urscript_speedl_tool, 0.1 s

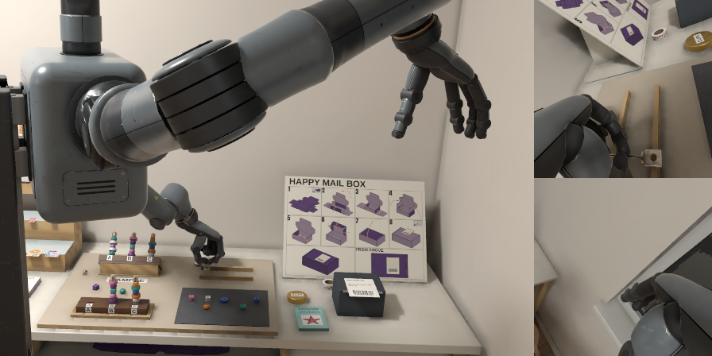R 252 176 894, 0 100 0, 92 0 40, 96, tips 17 -13 122, 29 106 123, 6 107 125, -18 107 121. L -130 739 1617, 1 99 -12, -82 -6 -56, 0, tips 17 -38 106, 24 -49 108, 6 -44 71, -13 -40 63. Base. Camera 782, 1 28 96, 100 -5 0

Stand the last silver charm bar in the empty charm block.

speedl(in_tool([0.000, 0.000, 0.000, 0.00, 0.00, 0.00]), a=5) # right
rq_move(0) # right
set_thumb([0.000, 0.000, 0.000]) # right
set_index([0.000, 0.000, 0.000]) # right
set_middle([0.000, 0.000, 0.000]) # right
set_ring([0.000, 0.000, 0.000]) # right
speedl(in_tool([0.082, 0.123, -0.103, 0.14, -0.43, -0.27]), a=5) # left
rq_move(254) # left
set_thumb([0.000, 0.000, 0.000]) # left
set_index([0.000, 0.000, 0.000]) # left
set_middle([0.000, 0.000, 0.000]) # left
set_ring([0.000, 0.000, 0.000]) # left
set_base([0.000, 0.000, 0.00])
